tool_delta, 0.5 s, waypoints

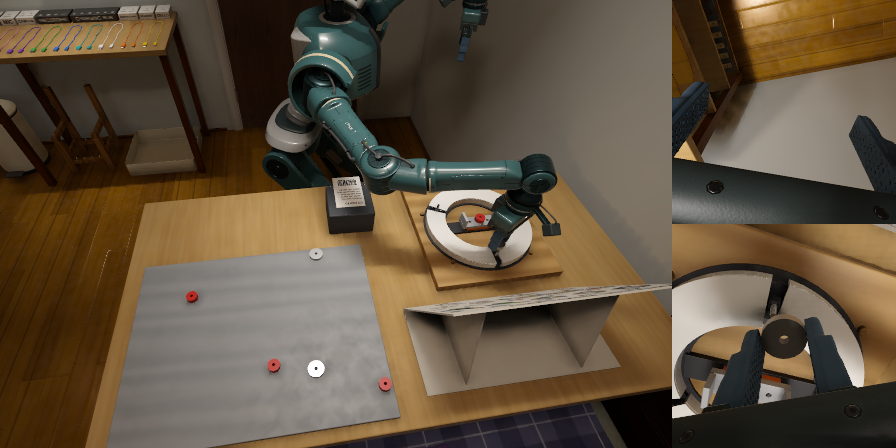R 391 691 547, 0 100 1, -78 0 -62, 33. L 395 526 1170, 0 100 0, 27 0 96, 110. Base. Camera 792, 1 76 65, 100 -1 0

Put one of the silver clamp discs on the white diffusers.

R508491507500502500467 L500500500 B500500500
